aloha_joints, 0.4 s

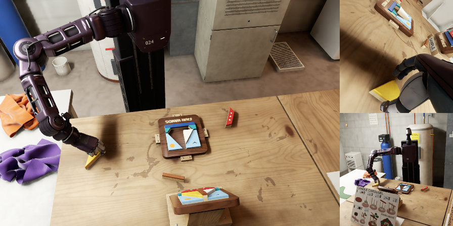R joints 109 88 -140 90 135 -45 -83, 372 -407 34, -1 0 -100, 55 84 -1, 51, tips 12 8 105, 20 71 105, 5 72 105, -8 34 55, -18 32 50. Torso joints 708. Base. Camera 943 -378 874, -55 30 -78, 48 88 0
[1.906, 1.530, -2.450, 1.569, 2.350, -0.785, -1.449, 0.63, 0.012, 0.008, 0.105, 0.020, 0.071, 0.105, 0.005, 0.072, 0.105, -0.008, 0.034, 0.055, -0.018, 0.032, 0.050, 0.708, 0.000, 0.000, 0.000]

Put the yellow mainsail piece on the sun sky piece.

[1.869, 1.508, -2.461, 1.552, 2.403, -0.751, -1.501, 0.64, 0.013, 0.008, 0.105, 0.020, 0.071, 0.105, 0.005, 0.072, 0.105, -0.008, 0.034, 0.055, -0.017, 0.032, 0.050, 0.708, 0.000, 0.000, 0.000]
